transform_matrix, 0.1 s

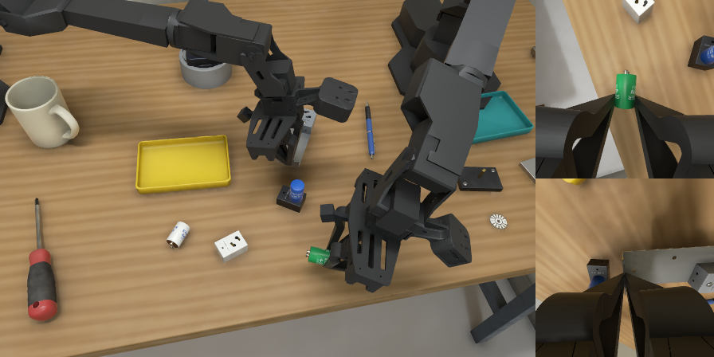R 279 120 53, 14 24 -96, -91 42 -3, 0. L 451 152 56, -3 -31 -95, -94 33 -7, 21. Camera 687 23 580, -58 9 -81, 12 99 2
right matrix: -0.399 -0.906 0.144 0.279 -0.875 0.423 0.236 0.120 -0.274 -0.031 -0.961 0.053; gripper: 0.000
left matrix: -0.337 -0.941 -0.035 0.451 -0.891 0.331 -0.311 0.152 0.304 -0.074 -0.950 0.056; gripper: 0.021

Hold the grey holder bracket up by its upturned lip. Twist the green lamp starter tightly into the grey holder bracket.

right matrix: -0.521 -0.841 0.143 0.280 -0.811 0.541 0.225 0.116 -0.267 0.001 -0.964 0.065
left matrix: -0.463 -0.886 -0.025 0.449 -0.828 0.442 -0.346 0.152 0.317 -0.140 -0.938 0.066; gripper: 0.010
